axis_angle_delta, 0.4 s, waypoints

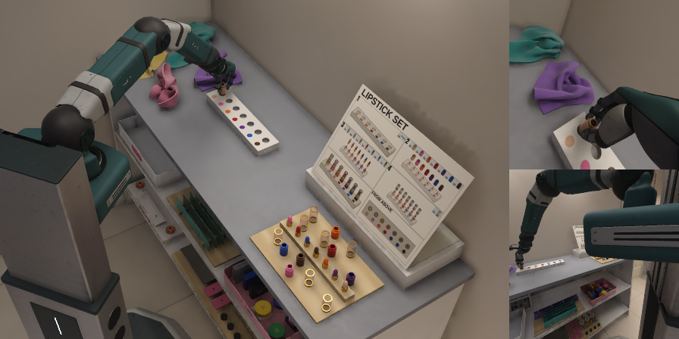R 786 -65 60, 5 11 -99, 96 -27 1, 15, tips 16 32 124, 24 62 125, 6 61 125. Base. Camera -798 -753 1401, 66 24 -71, 35 -94 1

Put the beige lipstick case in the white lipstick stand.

position: -0.1 0.2 -0.6; rotation: 0.46 0.84 -0.28 0.3; gripper: 0.0; thumb: 0.1 1.1 -0.3; index: -0.2 -0.5 -0.1; middle: 0.0 -0.5 -0.2
base: 0.0 0.0 0.1
